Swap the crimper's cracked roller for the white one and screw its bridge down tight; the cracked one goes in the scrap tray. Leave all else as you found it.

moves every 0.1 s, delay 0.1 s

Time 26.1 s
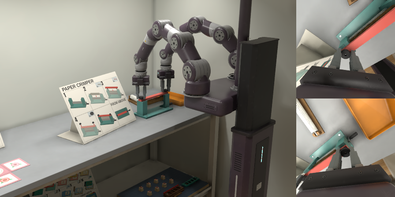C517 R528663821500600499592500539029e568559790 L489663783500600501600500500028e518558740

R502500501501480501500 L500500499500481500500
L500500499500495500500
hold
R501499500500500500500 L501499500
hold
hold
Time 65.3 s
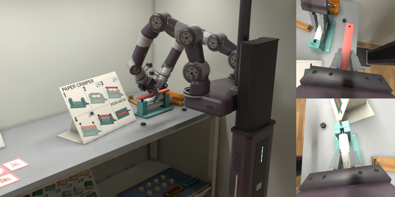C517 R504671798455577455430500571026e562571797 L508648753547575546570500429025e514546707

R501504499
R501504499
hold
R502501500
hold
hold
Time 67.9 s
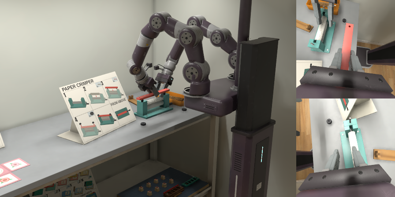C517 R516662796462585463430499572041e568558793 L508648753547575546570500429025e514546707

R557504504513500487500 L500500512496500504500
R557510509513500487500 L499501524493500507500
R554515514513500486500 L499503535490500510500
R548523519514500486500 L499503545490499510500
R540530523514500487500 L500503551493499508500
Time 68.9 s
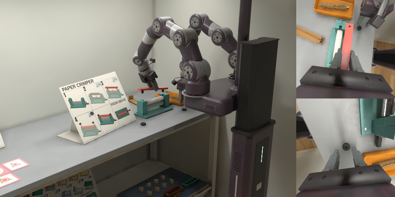C517 R556679808499600499431500572041e571555794 L509652797540583539570499429025e516557734

L502511525508499493500
L501512512506499496500
L500510504
L500506499
hold
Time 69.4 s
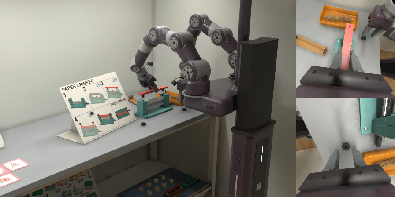C517 R556679808499600499431500572041e571555794 L510658804546576546571500429025e514565738

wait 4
R500499499
hold
R500499499
hold
hold
hold
L500501499
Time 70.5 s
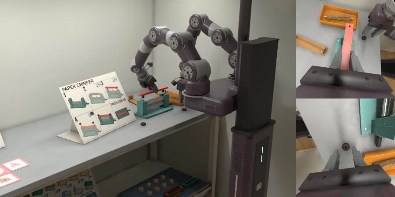C517 R556679808499600499431500572041e571555794 L510658804546576546571500429025e513566738

L500502499
L500503499
L500504499
L501504499
L501503499
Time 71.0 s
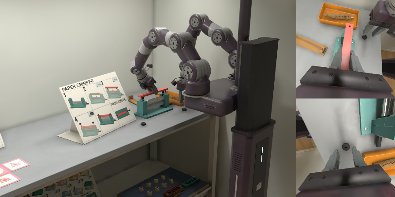C517 R556679808499600499431500572041e571555794 L509660804546576546571500429025e513567738

L501503499
L501504500500501500500
L501507499
L500499499500500500500
hold
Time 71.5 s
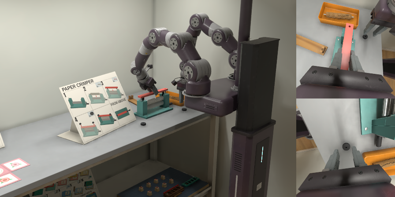C517 R556679808499600500431500572041e571555794 L509661804545577546571501429025e513568739

L501499500
hold
hold
L501499499
hold
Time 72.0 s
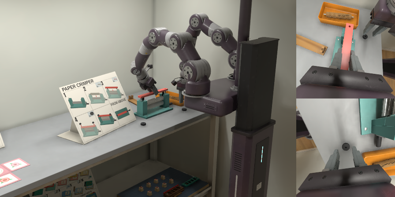C517 R556679808499600499431500572041e571555794 L509661804545577546571500429025e513568738

L500501499500501499500
L501501500
hold
L501501501
L502501501
L503501500
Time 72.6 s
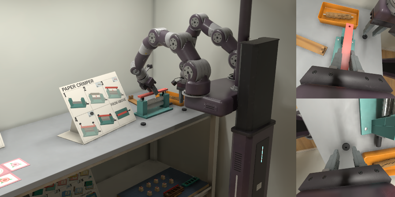C517 R556679808499600499431500572041e571555794 L509661804546577545570500429025e513568739

L503501498
L503500497
L502500497
L501500497
L500499497
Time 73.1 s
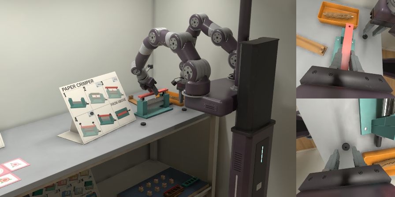C517 R556679808499600499431500572041e571555794 L510662804546576546571500429025e513568738

L500499497
L499499497
hold
L499499498
hold
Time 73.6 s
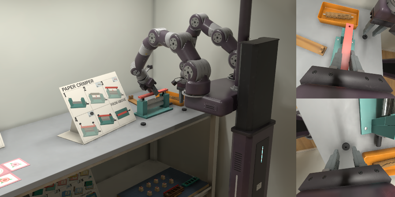C517 R556679808499600499431500572041e571555794 L510662804546576546570500429025e512569739

L500499499
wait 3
L500499498
L500501498
L500503498
L500504498
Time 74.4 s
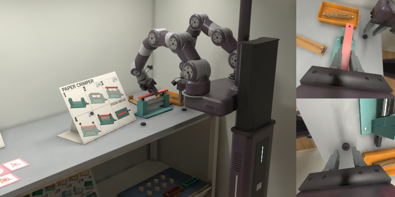C517 R556679808499600499431500572041e571555794 L510663804546576546570500429025e512569739

L500503498
L500503498
L500504498
L500504498
L500504498
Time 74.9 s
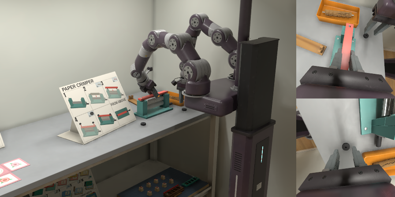C517 R556679808499600499431500572041e571555794 L510665804546576546570500429025e512571739

L500503498500500501500
hold
hold
R500499499500478500500 L500500498500500500519
R500499499501456500500
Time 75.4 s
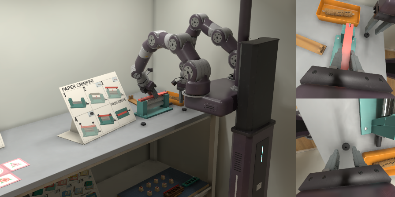C517 R556679808499600499428500569041e571555794 L510666804546576546570500429025e512572740

R500499499501447500500 L500496498
R500499499501447500500 L500490499
R501499499500447500500 L500481498499499501500
R501499499500447500500 L500473495497498501500
R501499500501448500500 L498469490494494502500
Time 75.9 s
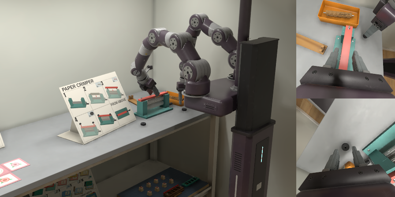C517 R556679808499600499405499469041e571555794 L509659803544578545572500430044e513565737

R501499499501447500500 L495469483491490504497
R501499499500447500500 L493473477489487505500
R501499499500447500500 L491478473488486504500
R500499500501448500500 L491484470488485503500
R500499500501448500500 L490489468489484503500
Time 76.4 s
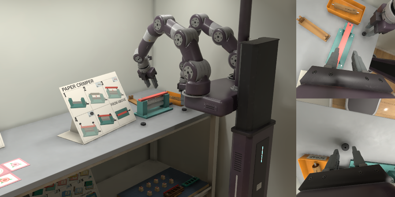C517 R556679808500600499474499403041e571555794 L505646791528588538586494450041e520548728

R501499499501447500500 L491495467489484503500
R501499499501447501500 L491500466489484503500
R500500499501447501500 L491505466489484502500
R500500500501447500500 L491509467489484502500
R501499500501447500500 L491513468489483502500
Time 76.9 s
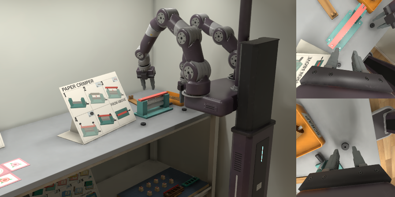C517 R556679808499600500559500419041e571555794 L500647775515595529597492476041e522542722

R501499500501447500500 L492516468489483502500
R501499499501448500500 L493520468489483501500
R500499499500448500500 L493524470490483501500
R500499499500447500500 L493529472490483502500
R501499500501450500500 L494533473490483502500
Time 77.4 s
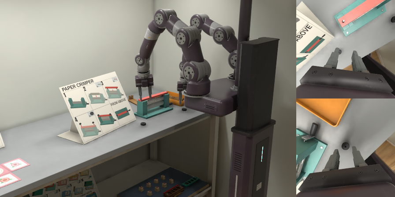C517 R556679808499600499599501516041e572556793 L494659758505599512599493512041e518545722

R501499500501470500500 L494537475491483502500
R501500499500490500500 L495539478492483502500
L497533484494487502500
L499524490496491502500
L500512494498495501500
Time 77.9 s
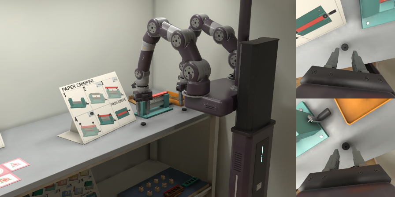C517 R556679808500600499591501542041e572556793 L491676748501600501593498537041e512554727

L501503498
hold
hold
R500503500500499500500e495503504 L500504499e501501500
R501509500500498500500 L500509500e497509503
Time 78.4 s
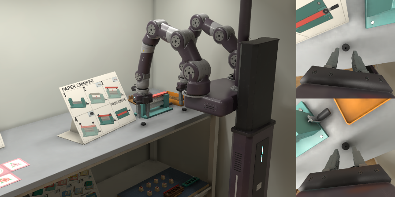C517 R556679808500600499591501542041e572556793 L491678748501600500592499539041e510557728

R501514500501498500500 L501515500e496513505
R501517500501498501500 L501519500500500501500e494517507
R501516499 L501517500e494514507
R501513499 L501513500
R501508499 L501509500
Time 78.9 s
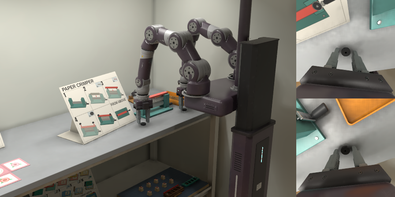C517 R556688808499600500590501545041e568563796 L491688748500600500592500539041e508565732

R500504500 L501505499
hold
hold
hold
R501499499500500500460 L501499500500500500460
hold
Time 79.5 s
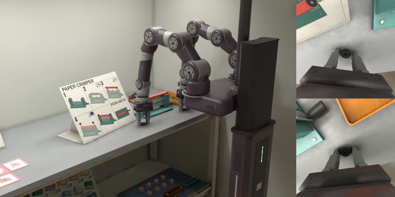C517 R556689808499600500590501545041e568564797 L492689748500600500592500539041e507566732

hold
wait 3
R500495500 L500494499
R499488500 L500487501
R497476501499498499500 L500475505501501500500
R492464503499496499500 L500463510501503500500
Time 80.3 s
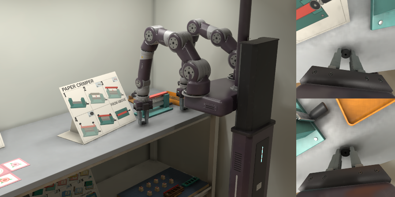C517 R556687808499600500590501545029e568562796 L491687748500600500592500539028e508564731

R486457505499495499500 L499456518500504500500
R480456507499495500500 L498455525500504499500
R473458510499494500500 L497457533500504499500
R468462513500493500500 L496462539500504500500
R463467515500493500500 L495469544500504500500
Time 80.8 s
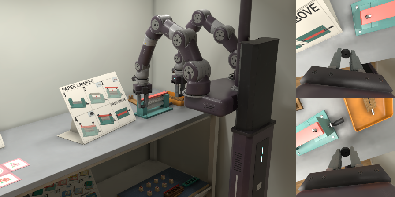C517 R547666812500600499585501553029e573549790 L491665759500600501594500534028e516550729

R462475515500493501500 L495476545500504499500
R466486514500494501500 L497486540501503499500
R475497510501495500500 L498497531501503500500
R486504505 L499504517
R495506501 L500506506
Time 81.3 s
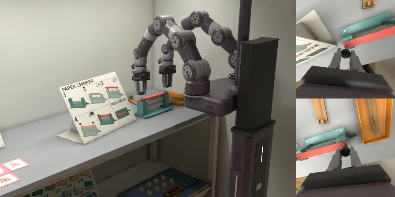C517 R529655821501600499578500563029e569552789 L489655782501600501596499527028e519554737

R500503499 L501504500
hold
hold
hold
R501500500
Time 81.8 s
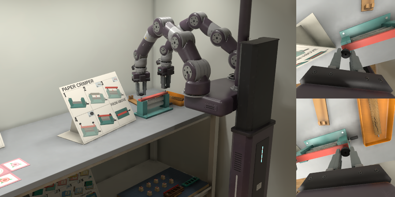C517 R528657821500600500578500563029e568553789 L489657783501600501596499527028e518555738

R501501499 L500501500
R501503499500500501500 L500502500
R501504499 L500503500
R501504499 L501504499
R500504499 L501505499
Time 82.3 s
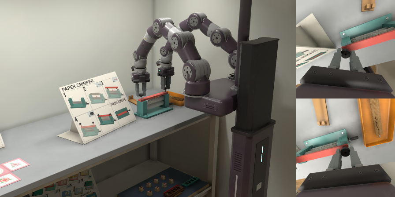C517 R528659821499600500578501563029e568554790 L489659783501600501596499527028e518556738

R500504499 L501505499
R501504499 L501505499
R501504499 L501504499
R501505500 L500504500
R500504500 L500503500
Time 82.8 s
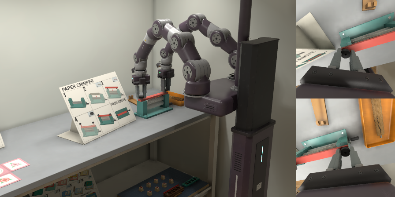C517 R528662821499600500578501563029e567555791 L489662783501600502596499527028e517558739

R501499499 L501498499
L500498499
hold
hold
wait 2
R500499499499523500500 L500498499500523501500
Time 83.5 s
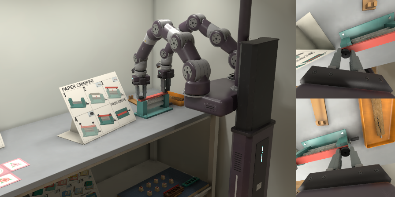C517 R528662821499600500578501563029e567555790 L489662783501600501596499527028e517558739

R500499499499546500500 L500498499500546501500
R501499500499554500500 L500498499500554501500
R501499500499556500500 L500498499501556501500
R501499500499555500500 L500498499501556501500
R501499500499556500500 L500498499501556501500
